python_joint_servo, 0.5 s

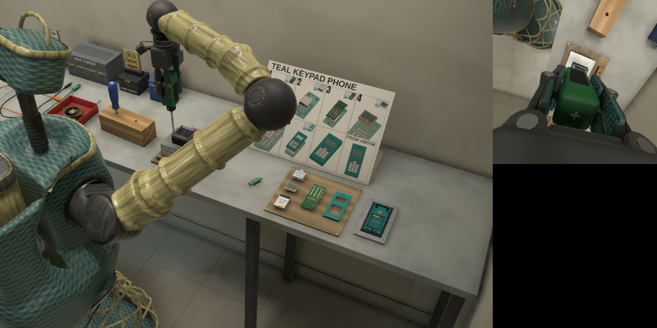R joints 146 40 75 122 137 87 -30, 463 -62 283, 1 3 -100, 97 26 1, 42. Torso joints 457. Base. Camera -521 -1081 1192, 61 45 -65, 60 -80 1
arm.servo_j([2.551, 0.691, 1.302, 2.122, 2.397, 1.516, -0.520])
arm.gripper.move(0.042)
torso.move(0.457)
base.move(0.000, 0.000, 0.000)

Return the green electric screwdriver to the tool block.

arm.servo_j([2.567, 0.604, 1.319, 2.045, 2.442, 1.523, -0.479])
arm.gripper.move(0.030)
